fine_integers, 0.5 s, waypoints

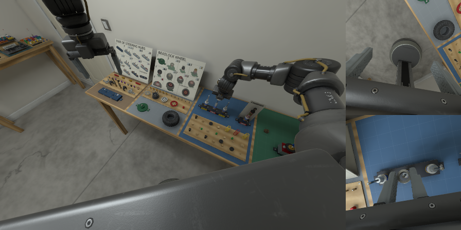R 604 -439 145, 34 -27 -90, -63 -77 0, 24. L 549 169 460, 0 0 -100, 0 -100 0, 110. Base. Camera 121 -14 722, 57 -11 -81, -20 -98 0
60364,-43887,14538,27564,-9851,6333,2435,54925,16884,45972,31412,-2,-22,11000,0,0,0

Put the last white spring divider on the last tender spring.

60496,-43808,8294,27580,-9831,6369,1473,54971,16838,45961,31414,-2,-26,11000,-4,-1,6
